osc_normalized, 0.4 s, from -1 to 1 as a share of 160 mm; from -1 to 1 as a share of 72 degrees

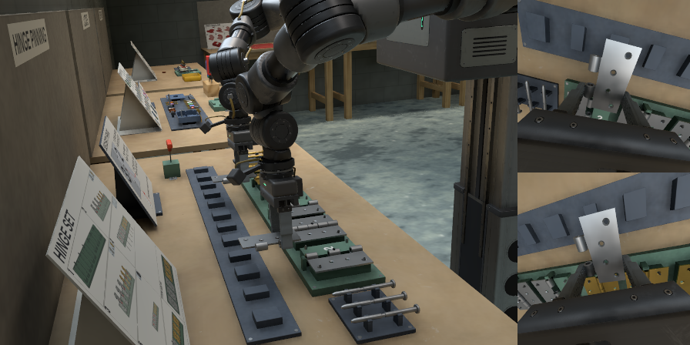R 491 -195 74, 0 10 -99, 5 -99 -10, 65. L 473 208 74, 0 11 -99, 6 -99 -11, 64. Base. Camera 652 1134 514, -14 -94 -31, -98 17 -6

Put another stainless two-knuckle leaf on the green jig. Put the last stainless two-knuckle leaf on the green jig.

[-0.385, 0.408, 0.002, 0.025, -0.002, 0.001, 0.01, -0.423, -0.030, 0.001, 0.027, 0.003, 0.000, 0.00, 0.000, 0.000, 0.000]
